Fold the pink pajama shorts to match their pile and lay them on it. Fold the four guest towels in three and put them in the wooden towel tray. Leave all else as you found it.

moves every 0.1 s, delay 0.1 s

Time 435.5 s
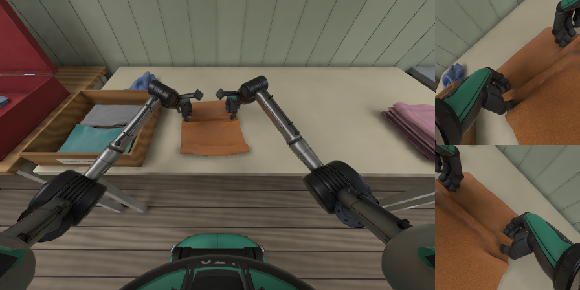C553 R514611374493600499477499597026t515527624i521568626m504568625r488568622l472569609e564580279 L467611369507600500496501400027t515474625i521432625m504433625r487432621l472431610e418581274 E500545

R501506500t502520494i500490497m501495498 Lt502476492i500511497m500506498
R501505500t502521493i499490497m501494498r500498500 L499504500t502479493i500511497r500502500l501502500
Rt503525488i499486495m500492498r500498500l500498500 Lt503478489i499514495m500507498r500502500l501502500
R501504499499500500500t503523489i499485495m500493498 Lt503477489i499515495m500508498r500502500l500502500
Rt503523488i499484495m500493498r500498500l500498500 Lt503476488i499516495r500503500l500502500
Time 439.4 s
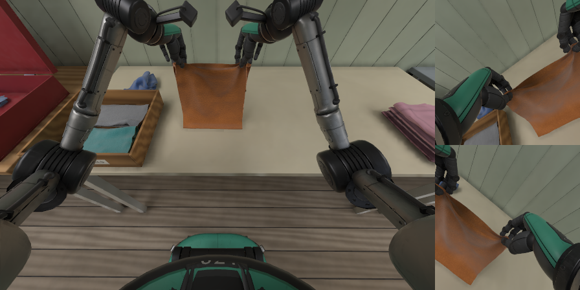C554 R519552369489596525484473595000t518543623i527555625m503558625r487551621l473553609e569570285 L472552368510596526490527404001t516456622i520439626m504441625r487447622l472445610e417567285 E500545

R504463505506501501500m502488494 L504463507506502499500
R504463506506501501500 L504463508506501499500
R504463507507501501500 L504463509507501499500
R504463508507501501500 L504464510507501499500
R505463509506502501500 L504464511507501499500
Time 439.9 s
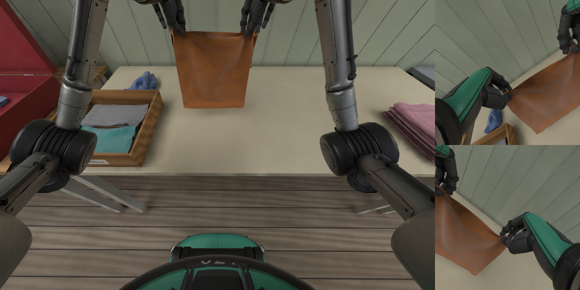C554 R521533373488592536486462592000t518543623i528556625m504558625r487550621l473553609e568561291 L474533372512592537488538408001t516456621i519438626m504441625r487447622l472445610e421558291 E500545

R505465509506502501500 L504465512506501499500r500501500
R504472508505501501500 L503471510505501500500
R502480506504500501500 L502480507504501500500
R501490503 L501490503
Rm500488494 L500496501
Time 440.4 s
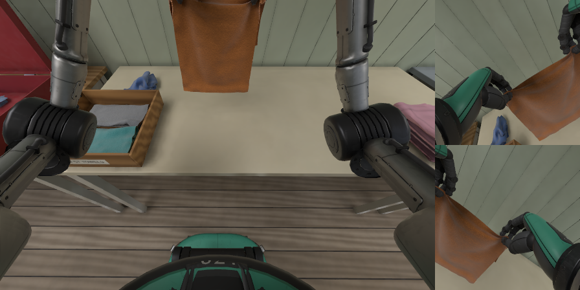C554 R523518378487589544488455588000t518543622i528556625m504558626r487550621l473553609e566552294 L476518378514589544486546412001t516456621i519438626m504441625r487448622l472445610e424550295 E500545

hold
hold
hold
hold
hold
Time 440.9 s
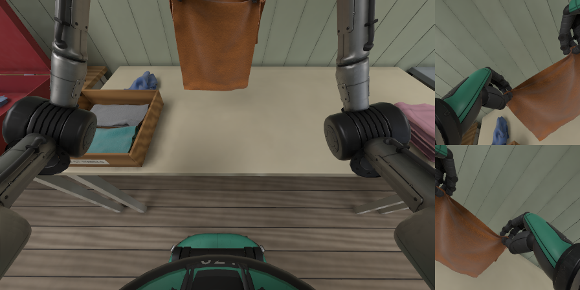C554 R523518378487589544489454588000t518543622i528555625m503558625r487550621l473553609e567552294 L476518378514589544487546412001t516456621i519438626m504441625r487448622l472445610e425549295 E500545

hold
hold
R500499500
E500491
E500469
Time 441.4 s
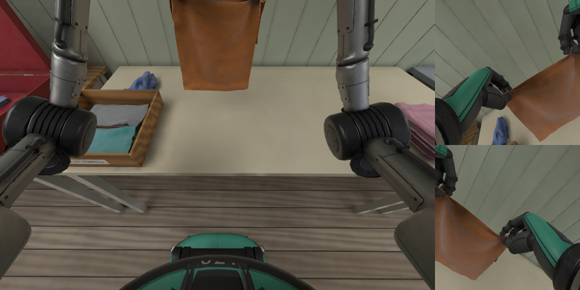C554 R523518378487589544489454588000t518543622i528555625m503558625r487550621l473553609e567552294 L476518378514589544487546412001t516456621i519438626m504441625r487448622l472445610e425549295 E500545

E500441
E500424
E500429
hold
hold
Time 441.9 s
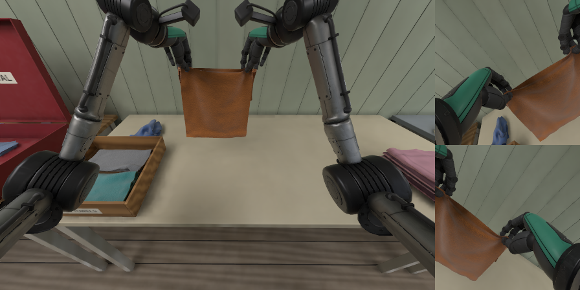C536 R523524374487589544489454588000t518543622i528555625m503558625r487550621l473553609e566558291 L476524374514589544486546412001t516456621i519438626m504441625r487448622l472445610e425556292 E500528

hold
hold
hold
hold
hold
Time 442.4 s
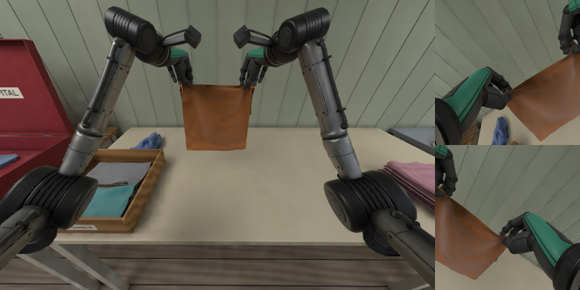C534 R523526374487589544489454588000t518543622i528555625m503558625r487550621l473553609e566559290 L476525374514589544486546412001t516456621i519438626m504441625r487448622l472445610e425557291 E500525

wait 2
B499504500
B497510500
B496517500
B495523500
B493530500
B491535500
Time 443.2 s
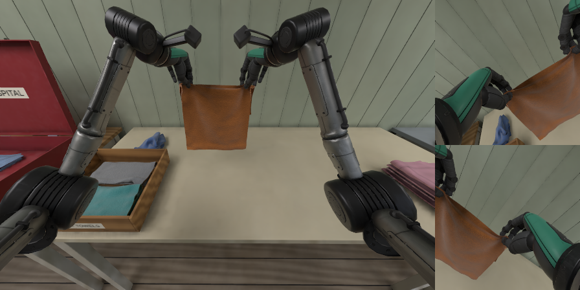C534 R523526374487589544489454588000t518543622i528555625m503558625r487550621l473553609e566559290 L476525374514589544486546412001t516456621i519438626m504441625r487448622l472445610e424557291 E500525

B490540499
B489545499
B488549500
B488552500
B487555500
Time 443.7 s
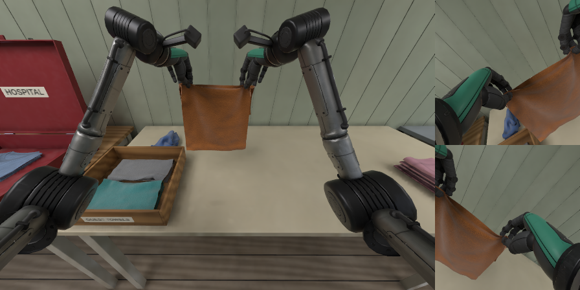C534 R523526374487589544489454588000t518543622i528555625m503558625r487550621l473553609e566559290 L476525374514589544486546412001t516456621i519438626m504441625r487448622l472445610e424557291 E500525

B486558499
B485559499
B486560500
B486560500
R500500500 B486559499
